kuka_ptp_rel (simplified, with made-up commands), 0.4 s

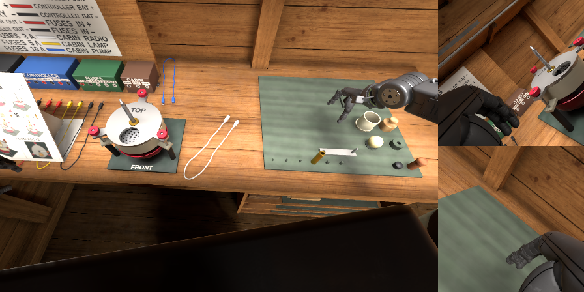R joints 79 86 -102 97 76 -33 29, 481 -464 947, -2 13 -99, 99 -14 -4, 70, tips 12 -3 104, 19 79 107, 5 81 105, -8 34 56, -18 33 50. L joints 90 122 -109 117 146 -33 -79, 341 440 1032, 37 -21 -91, -78 45 -42, 32, tips 13 -17 105, 20 -62 105, 5 -61 105, -8 -34 56, -18 -33 50. Torso joints 792. Base. Camera 117 -10 1445, 49 -7 -87, -15 -99 0

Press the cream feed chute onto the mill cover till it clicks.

R: PTP_REL {A1 -3.53, A2 -1.13, A3 0.68, A4 -14.54, A5 7.35, A6 3.83, A7 -10.68}
L: GRIP(31.9)
